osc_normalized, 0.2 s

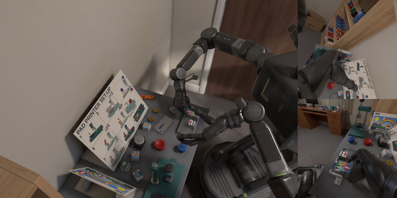R 351 -220 846, -40 34 -85, 64 76 0, 16, tips 15 25 124, 15 68 125, 7 45 63, -10 43 56, -22 42 51. L 512 48 1199, 65 -72 -23, -65 -69 32, 96, tips 15 12 123, 21 -106 124, 4 -106 125, -13 -107 122, -28 -104 102. Base. Camera 753 460 1903, -16 -61 -77, -96 28 -3

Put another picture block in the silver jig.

[-0.007, -0.014, -0.031, 0.000, 0.000, 0.000, 0.98, 0.000, 0.000, 0.000, 0.000, 0.000, 0.000, 0.000, 0.000, 0.000, 0.000, 0.000, 0.000, 0.000, 0.000, 0.000, 0.000, 0.000, 0.000, 0.000, 0.000, 0.000, -1.00, 0.000, 0.000, 0.000, 0.000, 0.000, 0.000, 0.000, 0.000, 0.000, 0.000, 0.000, 0.000, 0.000, 0.000, 0.000, 0.000, 0.000, 0.000]
